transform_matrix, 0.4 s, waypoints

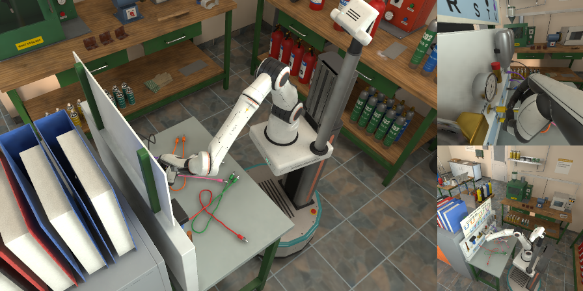R 734 119 198, 60 4 -80, 8 -100 0, 0, tips 25 56 155, 27 76 157, 9 64 89, -15 61 79, -32 59 72. Base. Camera 831 953 1409, -26 -58 -77, -92 39 1
matrix: 0.794 0.078 0.603 0.734 0.064 -0.997 0.044 0.119 0.604 0.004 -0.797 0.198; gripper: 0.000; thumb: 0.025 0.056 0.155; index: 0.027 0.076 0.157; middle: 0.009 0.064 0.089; ring: -0.015 0.061 0.079; little: -0.032 0.059 0.072
base: 0.000 0.000 0.000

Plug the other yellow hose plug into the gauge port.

matrix: 0.795 0.077 0.602 0.739 0.064 -0.997 0.043 0.121 0.603 0.004 -0.798 0.198; thumb: 0.026 0.072 0.147; index: 0.029 0.061 0.149; little: -0.030 0.059 0.073
